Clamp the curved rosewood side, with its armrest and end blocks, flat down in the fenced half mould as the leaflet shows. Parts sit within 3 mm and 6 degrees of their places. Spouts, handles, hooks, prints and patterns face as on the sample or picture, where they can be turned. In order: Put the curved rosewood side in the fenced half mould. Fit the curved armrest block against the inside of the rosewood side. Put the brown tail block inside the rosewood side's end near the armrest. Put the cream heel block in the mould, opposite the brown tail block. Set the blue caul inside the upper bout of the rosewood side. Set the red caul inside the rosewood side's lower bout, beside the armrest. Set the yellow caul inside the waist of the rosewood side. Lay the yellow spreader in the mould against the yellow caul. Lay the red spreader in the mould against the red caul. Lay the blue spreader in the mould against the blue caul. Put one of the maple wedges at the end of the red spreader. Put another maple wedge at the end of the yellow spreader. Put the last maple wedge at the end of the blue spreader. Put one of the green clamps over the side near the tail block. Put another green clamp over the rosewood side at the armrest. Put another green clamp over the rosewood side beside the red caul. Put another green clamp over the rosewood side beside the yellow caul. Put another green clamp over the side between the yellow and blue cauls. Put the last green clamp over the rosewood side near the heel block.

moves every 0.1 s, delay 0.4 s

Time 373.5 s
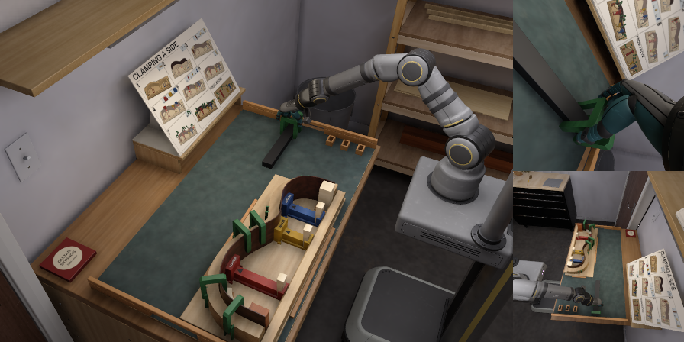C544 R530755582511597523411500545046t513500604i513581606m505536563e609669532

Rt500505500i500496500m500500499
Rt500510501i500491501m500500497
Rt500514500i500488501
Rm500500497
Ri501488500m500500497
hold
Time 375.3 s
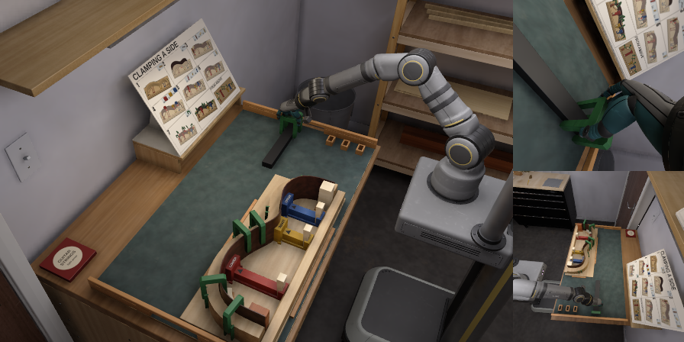C544 R530753582511597523411500545039t513505605i513576606m505537554e611668532

R492473446500495500500
R490478438500494500500
R490482433500494499500
R490483431500493499500
R490484431500493500500
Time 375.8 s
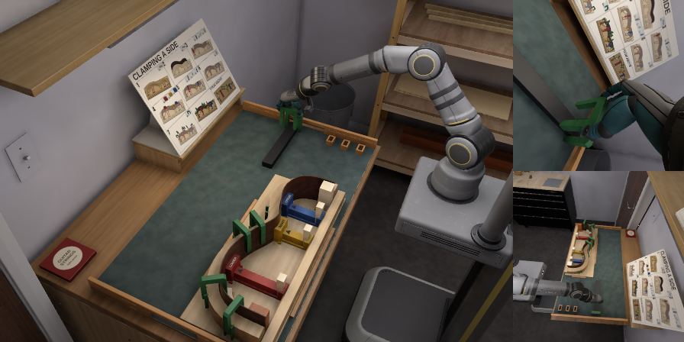C544 R528739574510597523409499542039t513505604i513576606m505538553e615660526

R489484431500493500500e504491479
R489484431499494500500
R489484431499494500500
R489483431499494500500
R490483431500493500500
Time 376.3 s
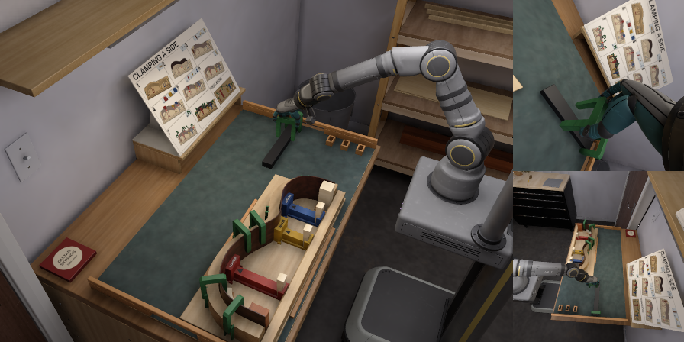C544 R524731546508597525406499534039t513505604i513576606m505538553e617654515

R490483432500493500500
R490484431500493500500
R489484431500493500500
R489484431500493500500
R490487434500494500500
